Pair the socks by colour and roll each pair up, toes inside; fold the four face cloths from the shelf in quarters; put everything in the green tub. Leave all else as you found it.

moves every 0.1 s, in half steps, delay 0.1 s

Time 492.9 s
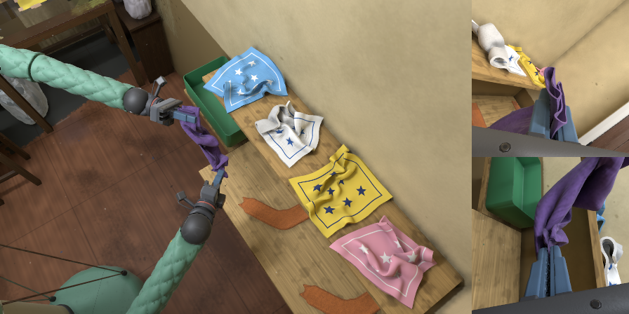C564 R482758361530525592507403524003e394782213 L465720388591487460460443428004e294705438

R493504501502500493500 L503464482520508480500
R493504501502500493500 L504464480520508480500
R491504502501500492500 L504464478517508480500e531482505
R491504502501500492500 L505464475517508480500
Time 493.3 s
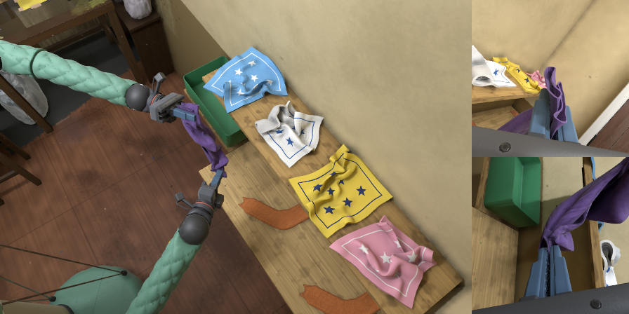C564 R481760362532522592501403523003e392783211 L466712384586480452449462423004e298701439

R493502501501500492500 L505466475517510480500
R493502501502500493500 L503468473516510481500
R491502502502500493500 L503470473514510483500
R493502504502500493500 L503472476514508483500
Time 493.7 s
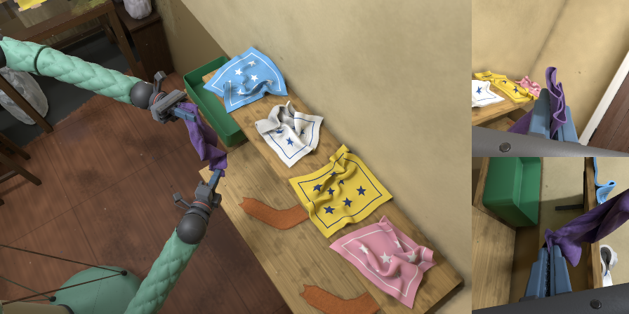C564 R479761363533520592496403523003e392783211 L467706380580475445440477423004e302699439

R493502504500500494500 L502476477513508484500
R493502504500500494500 L500478476511508485500
R493502501500500494500 L500480479509508487500
R494502500 L500484482508506488500
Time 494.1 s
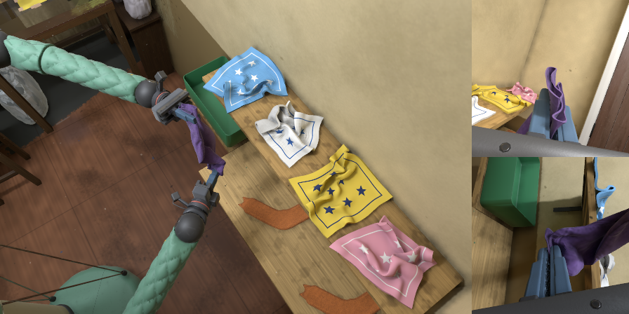C564 R478762364533518592492403522003e391783211 L468702376573471438434490426004e306698439

R496500498500500497500 L500486484508506491500
R497500500500500497500 L501490489505504493500
L501490492
Le516496500
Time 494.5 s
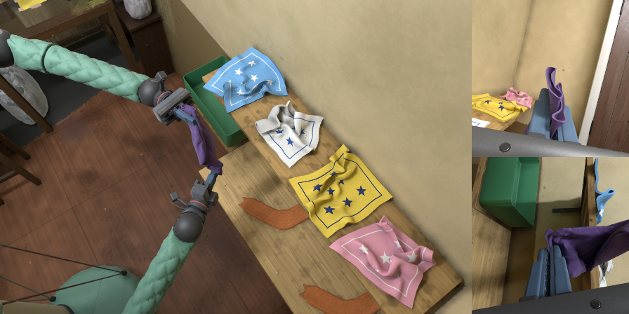C564 R477763365534517593490403521003e391783211 L468699373568469434430499428004e309698439

L498496494502500499500
L497496497
hold
hold
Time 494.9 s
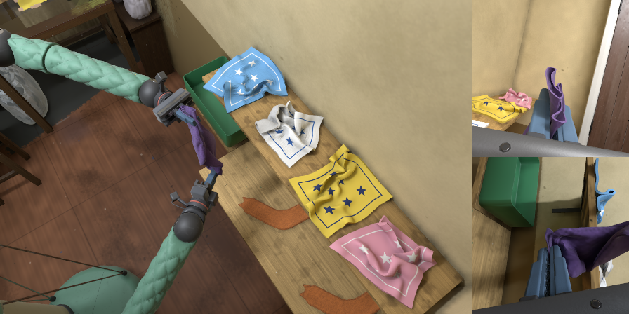C564 R477763365534517593490403521003e391783211 L468699373568469434430500428004e309697439

hold
hold
hold
L499496496
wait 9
R497498497500500500510
R497498497500500500509
hold
hold
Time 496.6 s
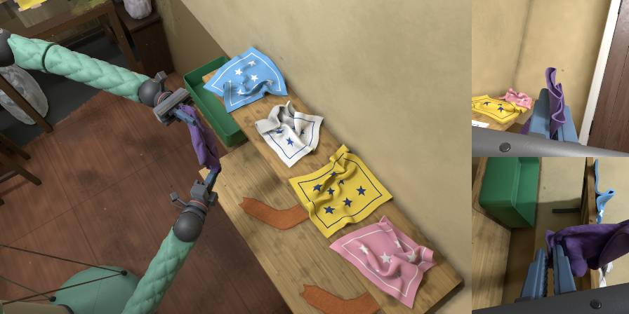C564 R477763365534517593490403521013e390783211 L468699373568469434430500428004e309697440

R500496497500500500512
hold
hold
hold
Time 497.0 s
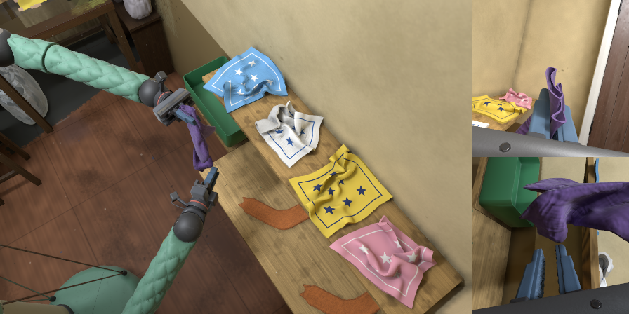C564 R477763365534517593490403521024e390783211 L468699373568469434430500428004e309697440

R499496496500500500506
hold
R499498496499500498500
R498498494499498496500
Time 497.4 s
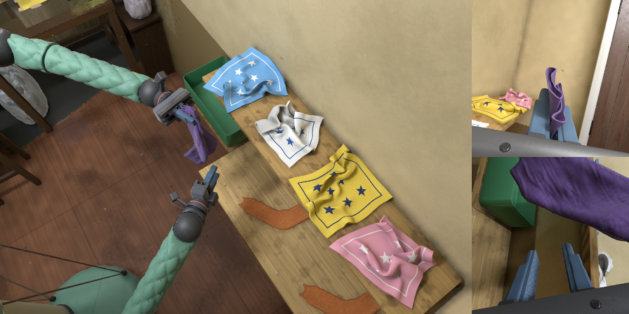C564 R477763365534517593490403522030e390783211 L468699373568469434430500428004e309697440

R495498488499498490505
R494498481498496486500e529490472
R490498477496496483503e534488463
R489498472495496478500e536488459
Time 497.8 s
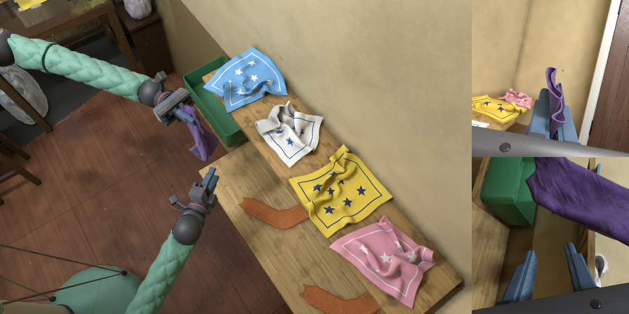C564 R476763362533516593480405524038e394782204 L468699373568469434430500428004e309697439

R486502472493494474503e533488458
R484502472492494472500e534486457
R483504475492494472503e533484458
R482508479493494474500e531484465
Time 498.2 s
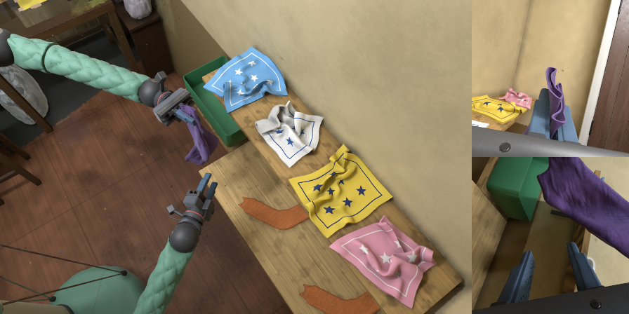C564 R473764357533515593464411527044e397780196 L468699373568469434430500428004e309697440

R484508485493494474500e525488473
R482510489493494474500e511494485
R483510493496494474505e499500496
R482510494496496471500e494502500
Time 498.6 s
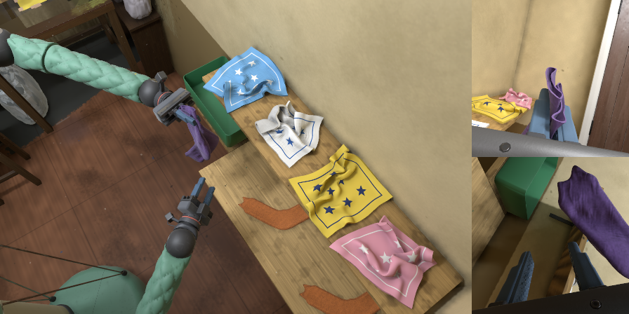C564 R470766354532514594446421529049e400779190 L468699373568469434430500428004e309697440

R479510497495496470503e493502501
R477510498495496467500e493502504
R479508500494496466503e493504504
R480508499496498464500e492504507
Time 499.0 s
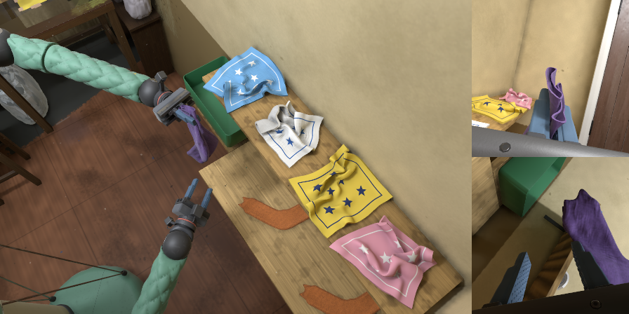C564 R466769354531510594429437530055e396779188 L468699373568469434430500428004e309697440

R482506500496500464503e487506509
R482508500494502463500e479508513
R482506500494502463500e475510517
R483506502494502463500e475508517
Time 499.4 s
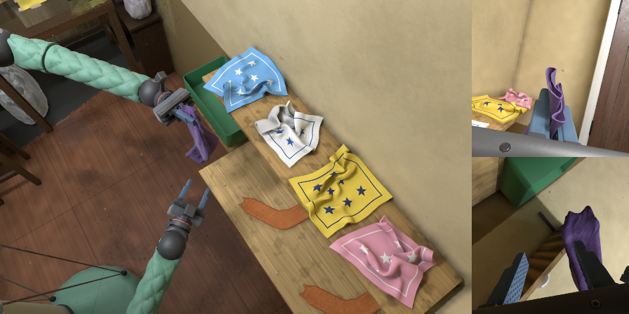C564 R462771355534505594415460533058e391781189 L468699373568469434430500428004e309697440

R483506502494504463505e476508518
R486506499494506466500e474508519
R487504500494506468503e473510521
R489504499494506471500e471508522
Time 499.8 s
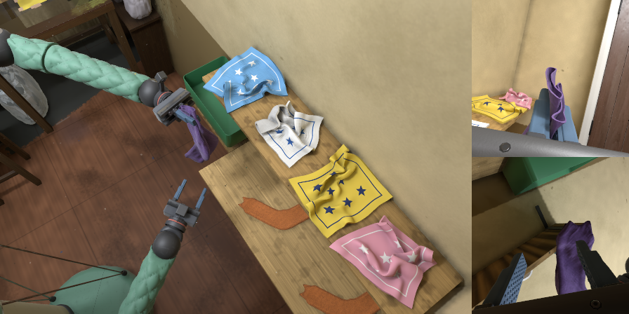C564 R459773356537500593408485537066e383783191 L468699373568469434430500428004e309697440

R490504498493506474503e473508521
R492502499495506476500e474506522
R493502498495506478503
R493502498494506481500
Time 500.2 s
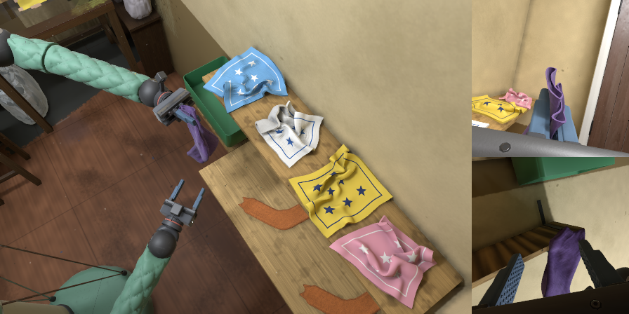C564 R457774356541497591409504541072e376785194 L468699373568469434430500428004e309697439

R496502498495504485503
R499500498498502491500e493504517
R499498498499502496500
R497498497
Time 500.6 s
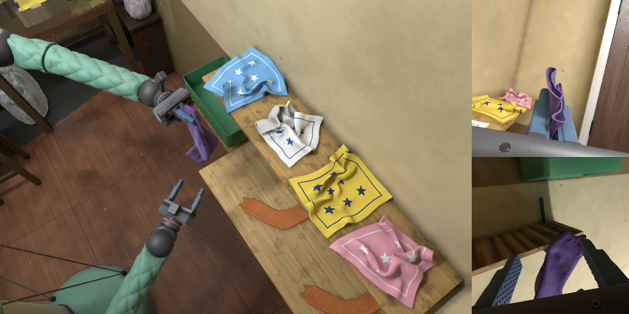C564 R456775356543496590411514543075e372785196 L468699373568469434430500428004e309697439

hold
hold
hold
hold
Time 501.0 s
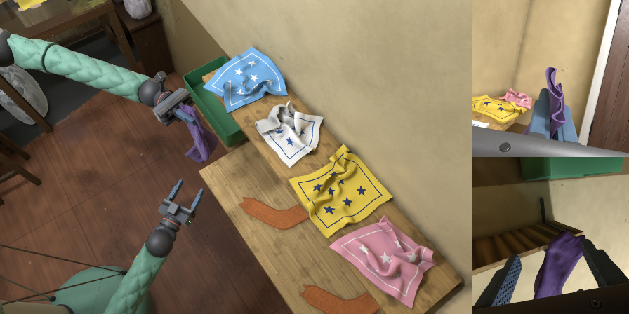C564 R456775356543496590411514543075e370786196 L468699373568469434430500428004e309697439

hold
hold
hold
hold
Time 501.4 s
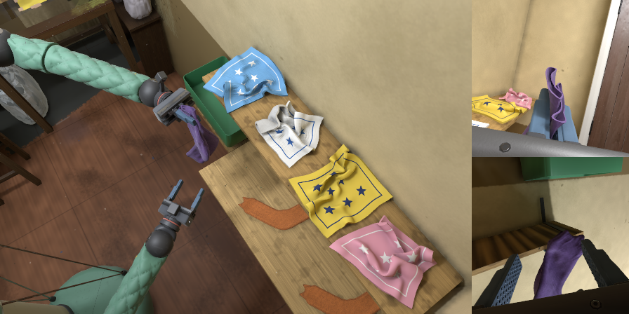C564 R456775356543496590411514543075e370786196 L468699373568469434430500428004e309697439

hold
hold
hold
hold
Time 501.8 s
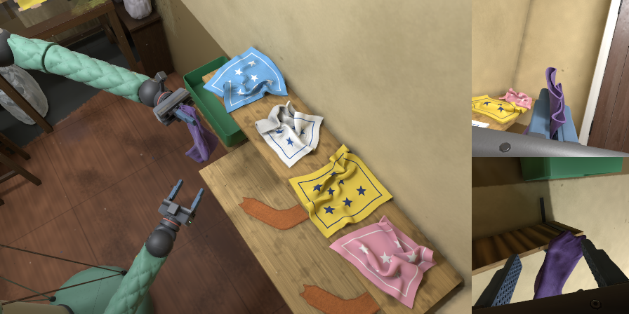C564 R456775356543496590411514543075e370786196 L468699373568469434430500428004e309697439

hold
hold
L499496496500502500500
L497498497
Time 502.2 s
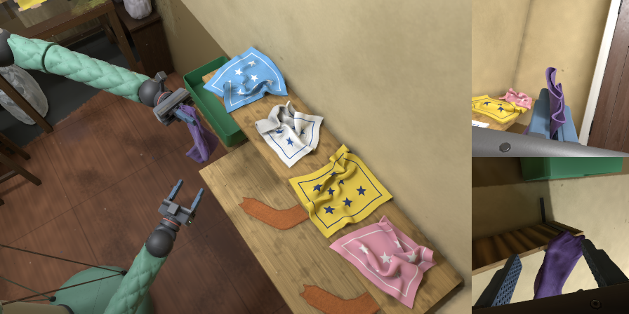C564 R456775356543496590411514543075e370786196 L468699373568469434430500428004e309697439

L495498497500506500500
L495498497501508502500
L493496498503510500500
L490500498503512500500
